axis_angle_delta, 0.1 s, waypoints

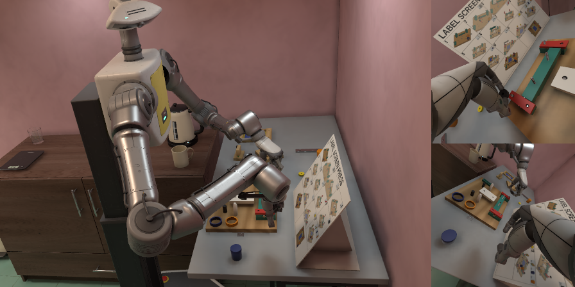R 465 -299 151, 0 0 -100, 13 99 0, 17, tips 16 27 122, 17 75 123, 7 47 80, -11 43 71. L 503 79 88, 0 1 -100, -82 58 0, 9, tips 17 -33 122, 18 -68 123, 7 -48 68, -11 -46 60. Base. Camera 399 -1259 922, -7 89 -45, 99 3 -11

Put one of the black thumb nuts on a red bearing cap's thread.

right position: 0.0 0.0 0.0; rotation: -0.95 -0.30 -0.03 0.1; thumb: 0.1 0.1 0.0; index: 0.0 0.0 0.0; middle: 0.0 0.0 0.0; ring: 0.0 0.0 0.0
left position: -0.3 -0.9 -1.4; rotation: -0.30 0.28 -0.91 1.4; gripper: 0.0; thumb: 0.0 -0.7 -0.2; index: 0.1 0.7 -0.2; middle: 0.0 0.0 0.0; ring: 0.0 0.0 0.0
base: 0.0 0.0 -0.1
